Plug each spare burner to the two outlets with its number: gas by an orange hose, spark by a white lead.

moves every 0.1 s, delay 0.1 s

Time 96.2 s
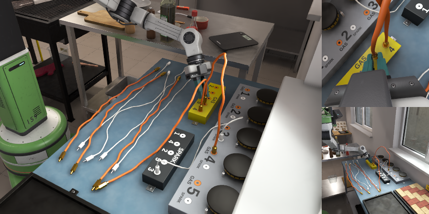C538 R544668477523579443407500463013e461607554

R499505500
hold
hold
R499508500501500500500
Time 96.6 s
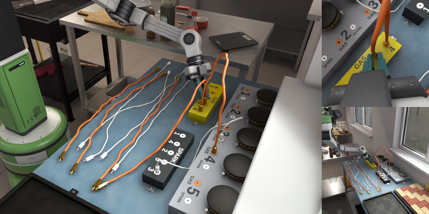C538 R544668478524578443407500462013e461608553

R499511500
R499512500
R499514500
R499516500502500500500
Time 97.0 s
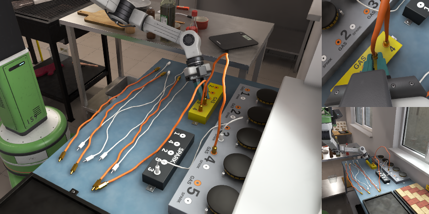C538 R544669478524578442407501462013e460609553

R498518500
hold
hold
R499505500
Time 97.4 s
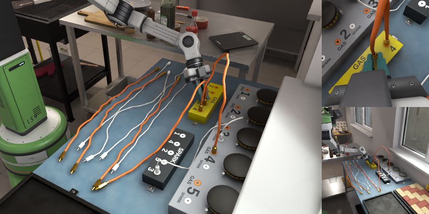C538 R544671477525577441407502462013e459610552

R499498500504500503500
R499496500
hold
hold
